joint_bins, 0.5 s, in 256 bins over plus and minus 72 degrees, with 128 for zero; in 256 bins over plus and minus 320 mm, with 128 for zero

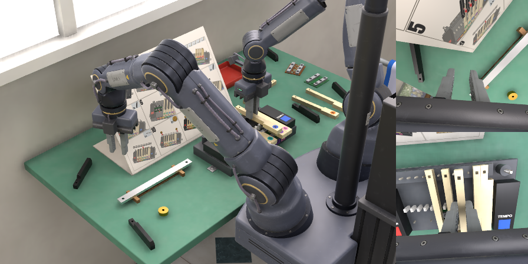R joints -13 27 10 117 -31 49 45, 375 -102 90, 0 0 -100, 0 -100 0, 11. L joints 10 31 5 89 -26 61 -54, 503 295 106, 0 0 -100, -88 -48 0, 25. Torso joints 470. Base. Camera -619 1057 1132, 59 -55 -59, -70 -72 -2

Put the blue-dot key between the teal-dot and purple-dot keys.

128 128 128 128 128 128 128 1 135 152 127 85 131 143 116 57 128 128 128 128
